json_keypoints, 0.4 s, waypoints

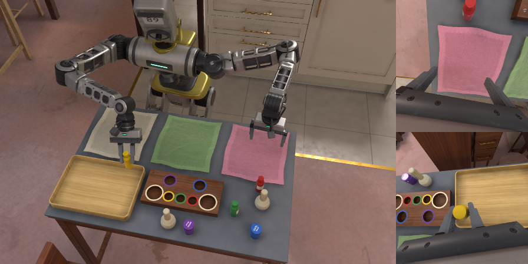R 522 27 144, 55 15 -82, 28 -96 1, 29. L 259 501 132, 0 0 -100, 0 -100 0, 110. Base. Camera 1197 575 1300, -59 -23 -77, -32 95 -3
{"right": {"points": [455.9, 8.2, 242.6, 514.9, 50.2, 143.9, 528.5, 3.3, 144.2]}, "left": {"points": [259.2, 501.2, 252.1, 259.0, 436.4, 132.0, 259.2, 566.4, 132.2]}, "base": [0.0, 0.0, 0.000]}

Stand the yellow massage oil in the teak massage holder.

{"right": {"points": [498.3, 138.2, 216.7, 546.0, 193.1, 118.6, 569.2, 154.6, 118.7]}, "left": {"points": [259.1, 501.5, 252.0, 259.0, 436.6, 131.9, 259.1, 566.6, 132.0]}, "base": [-0.1, 0.0, 0.000]}
